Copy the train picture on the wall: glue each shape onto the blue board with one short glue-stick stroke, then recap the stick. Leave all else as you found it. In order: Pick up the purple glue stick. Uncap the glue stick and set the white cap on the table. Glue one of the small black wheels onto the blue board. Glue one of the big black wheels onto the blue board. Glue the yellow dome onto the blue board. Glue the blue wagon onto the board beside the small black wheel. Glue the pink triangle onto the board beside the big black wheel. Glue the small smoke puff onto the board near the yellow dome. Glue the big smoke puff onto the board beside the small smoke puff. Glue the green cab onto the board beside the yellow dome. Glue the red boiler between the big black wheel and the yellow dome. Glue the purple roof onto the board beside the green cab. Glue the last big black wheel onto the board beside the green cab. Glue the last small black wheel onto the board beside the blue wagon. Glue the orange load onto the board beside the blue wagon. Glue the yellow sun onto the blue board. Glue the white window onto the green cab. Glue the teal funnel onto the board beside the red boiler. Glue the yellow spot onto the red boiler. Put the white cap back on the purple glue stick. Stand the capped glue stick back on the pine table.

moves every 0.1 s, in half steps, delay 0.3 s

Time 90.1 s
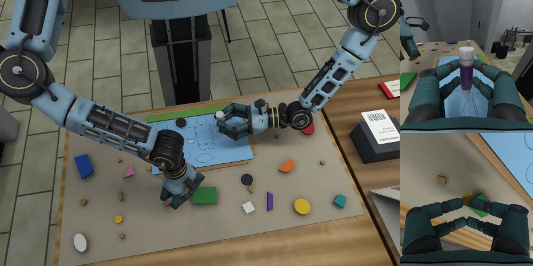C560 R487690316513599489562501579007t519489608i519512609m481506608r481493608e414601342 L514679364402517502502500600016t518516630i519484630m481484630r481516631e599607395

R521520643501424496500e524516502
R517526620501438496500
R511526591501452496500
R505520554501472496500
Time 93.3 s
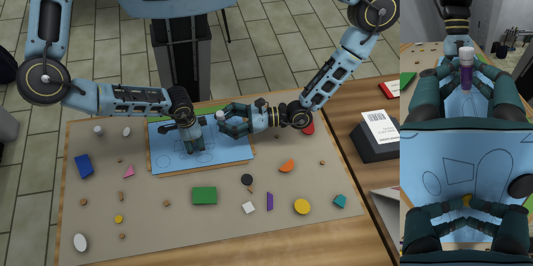C560 R493701360518598503485500599007t519488609i519511608m481506608r481493608e420607344 L514679366402517502502500600016t518516630i519484630m481484630r481516631e599607395

R494476499502502500500t500488500i500512501m500516500r500485500
R475462494502510502500r500485501 L499500506
R447450487503520505500t500492500m500514500
R408452481505536507500m500507500r500494500
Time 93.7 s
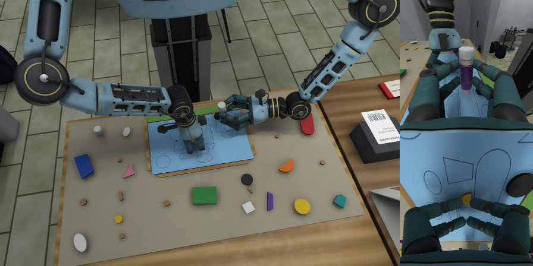C560 R493699360518598503485500599011t519486609i519513608m481509609r481491608e419606344 L515681374402517502502500600016t518516630i519484630m481484630r481516631e601607400

R375464473507548509500r500497500
R357480469507556509500
R355490468507556509500
R357498469506556511500
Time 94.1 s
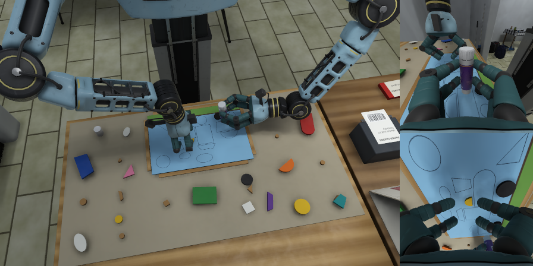C560 R483692358516599502499498600032t519476609i519524609m481524609r481477609e411601343 L516681374402517502502500600016t518516630i519484630m481484630r481516631e601607400

R361500469506556511500e405462559
R361500469504556511500
R361500469502556511500
R355500468502558511500
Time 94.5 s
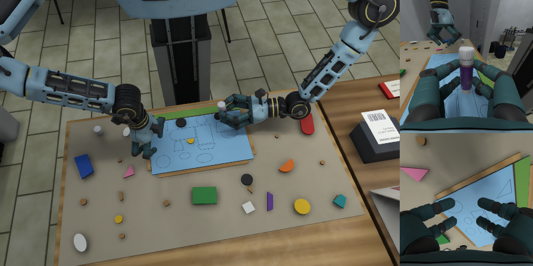C560 R458690352511599502533495594032t519476609i519524609m481524609r481476609e389595352 L515681374402517502502500600016t518516630i519484630m481484630r481516631e601607400

R351504468502558512500
R353512468502558512500
R365522470500554510500
R390526476499544508500
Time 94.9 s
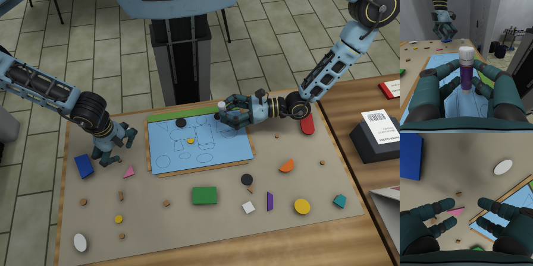C560 R433690346506600501564495577032t519476609i519524609m481524609r481476609e374589365 L515681374402517502502500600016t518516630i519484630m481484630r481516631e601607400

R420524483499532506500
R455514491499518504500
hold
hold
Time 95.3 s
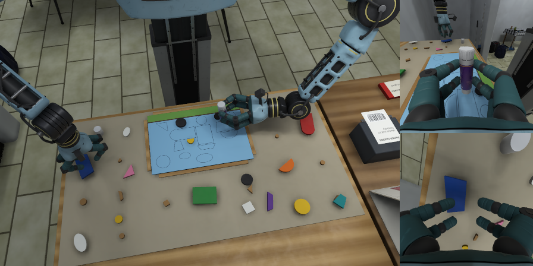C560 R410694340501600500584499554032t519476609i519524609m481524609r481476609e367586375 L515681374402517502502500600016t518516630i519484630m481484630r481516631e601607400

hold
R502500502
hold
hold
hold
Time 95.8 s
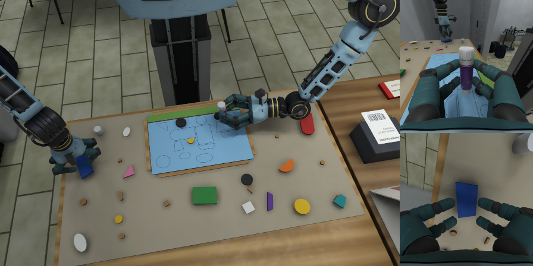C560 R406695339500600500587500549032t519476609i519524609m481524609r481476609e366586376 L515681374402517502502500600016t518516630i519484630m481484630r481516631e601607400

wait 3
R502498502 Lr499464476
L502500502
hold
hold
R502510502 L502512502
R502520502 L502526502
R502526502 L500534502
R502526502e514508476 L500536502
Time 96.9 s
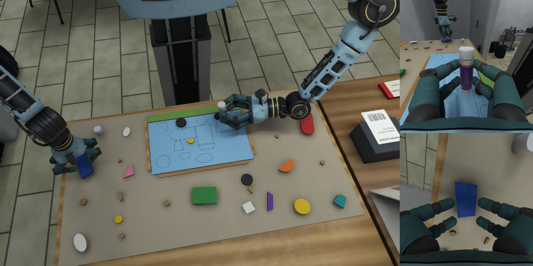C560 R406695339500600500587500549032t519476609i519524609m481524609r481476609e367586376 L515681374402517502502500600016t518516630i519484630m481484630r481516630e601607400

R500522500e511506482 L500530500
R500514500 L504522503
R500508502 L513512504
Rt500505500i500495500m500495500r500505500 L527506506
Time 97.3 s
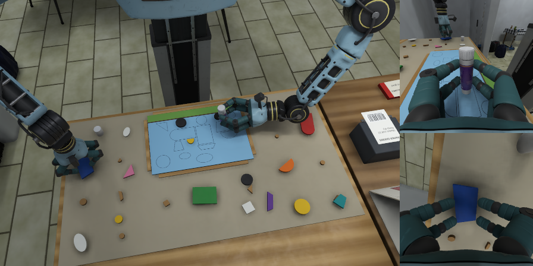C560 R406699340500600500587500549032t519476609i519524609m481524609r481476609e368587374 L515687374402517502502500600016t518516630i519484630m481484630r481516630e598611399

L537504508
Rt500505500i500499500m500498500r500505500 L541502509
Rt500501500i500501500m500502500r500502500 L531494507
Rt500502498i500497498m500497498r500503498 L518484503
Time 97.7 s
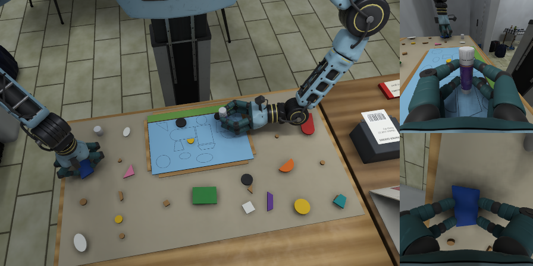C560 R406701339500600500587500549031t519477609i519524609m481524609r481476609e369588372 L517689375401517502502500600016t519516630i519484630m481484630r481516630e597613399

Ri500495498m500495498r500503498 L506476501
L505472505
R502500502 L520468513
L538466527
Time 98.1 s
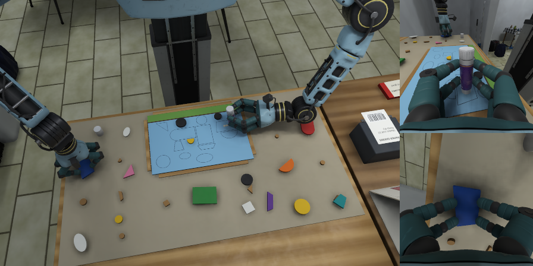C560 R406701339500600500587500549028t519479609i519523609m481523609r481479609e369588372 L523688375402517502502500600016t519516630i519484630m481484630r481516630e599611400

L565468539
L579474549
R500498502 L573482546
L553488535500500502500
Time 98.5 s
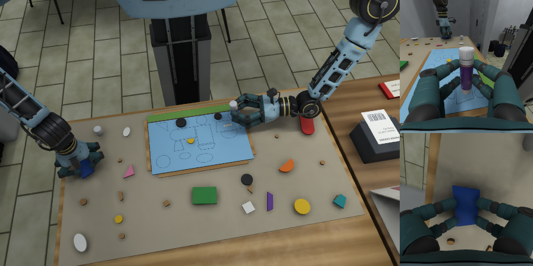C560 R406701339500600500587500549028t519478609i519522609m481522609r481478609e369588372 L526683377402518502502500600016t518516630i519484630m481484630r481516630e603606403

R500496500 L527494519
R500494500
R500484502
R506474503 L500500502
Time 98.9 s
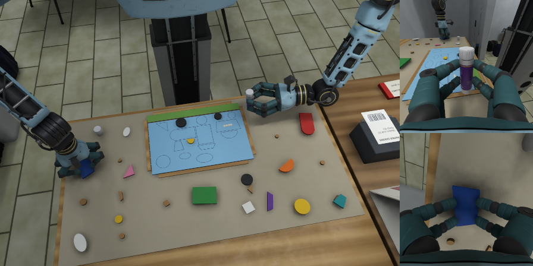C560 R407701340500600500587500549028t519478609i519522609m481522609r481478609e369588372 L538679385402518501501500600016t518516630i519484630m481484630r481516630e608600411

R527458510498492500500
R556448519500484500500
R590452531500472500500
R614466537500466500500
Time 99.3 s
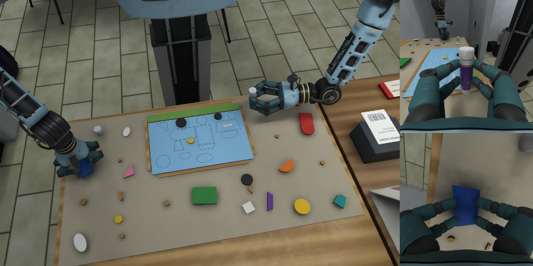C560 R407699339500600500587500549028t519478609i519522609m481522609r481478609e368587373 L539679386401517501502500600016t518516630i519484630m481484630r481516630e608599411

R631482542500460500500e546520430
R639492545500458500500
R642496548500456500500
R644498548500454500500
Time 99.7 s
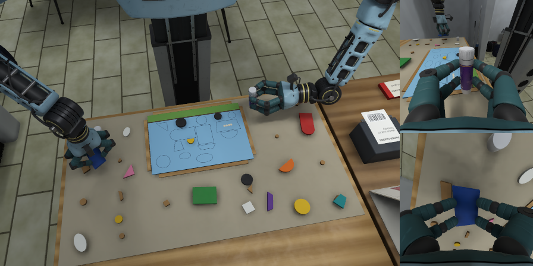C560 R420691344500600499579501561028t519478609i519522609m481522609r481478609e369587372 L539679386401517502502500600016t518516630i519484630m481484630r481516630e608600411

R644500548500454498500
R644500548500454498500e619542426
R642500548500456498500e632540436
R644498548500456498500 L500498502e501496494
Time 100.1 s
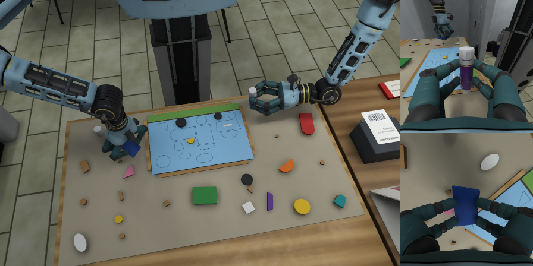C560 R445690351499600499560501580028t519478609i519522609m481522609r481478609e382593357 L539679386401517502502500600016t518516630i519484630m481484630r481516630e608600411

R644498548500456498500
R642498548500456498500
R638498547500456498500
R634500546500458498500
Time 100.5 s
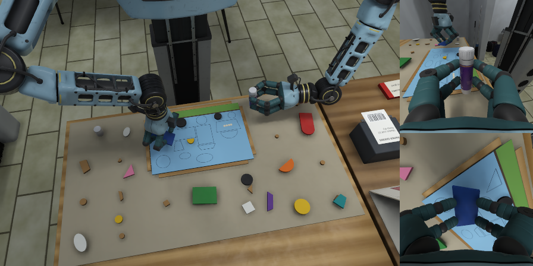C560 R471690360499600499536501593028t519478609i519522609m481522609r481478609e405600345 L540679386401517502502500600016t518516630i519484630m481484630r481516630e608599411

R635512544500458498500
R631526544500458498500
R612532537500464498500
R585528528500472498500
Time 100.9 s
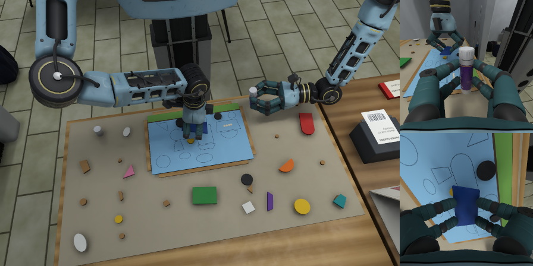C560 R496690367499600499510501600028t519478609i519522609m481522609r481478609e430606343 L540679386401517501502500600016t518516630i519484630m481484630r481516630e608599411

R548518516
R519508507
R502502502498498498500
hold
